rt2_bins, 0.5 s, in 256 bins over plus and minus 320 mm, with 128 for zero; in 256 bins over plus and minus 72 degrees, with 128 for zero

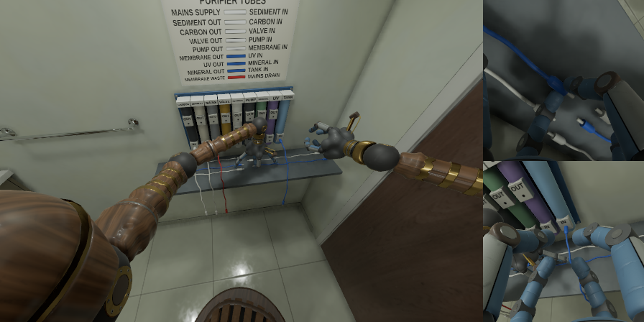R 777 -140 1160, 78 51 -37, -9 -49 -87, 39, tips 0 -29 179, 30 0 179, 0 30 178, -30 0 179. L 820 118 871, 0 0 -100, -92 -40 0, 8, tips 0 14 177, 131 0 170, 0 -13 177, -129 0 170. Base. Head 15 44. Camera 118 20 1586, 69 19 -70, 26 -97 0

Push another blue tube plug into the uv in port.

0 128 128 128 128 128 128 203 128 128 128 128 128 128 128 128 128 128 128 128 128 128 133 128 128 128 255 128 128 128 124 128 130 128 128 128 132 128 130 128 128 128 128 128
